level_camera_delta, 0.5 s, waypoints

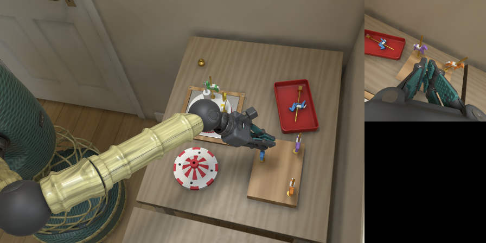R 96 1018 499, 70 71 -4, -6 0 -100, 5. Camera 1177, -13 86 50, 99 15 0

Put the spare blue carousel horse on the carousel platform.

R449318550500500500495
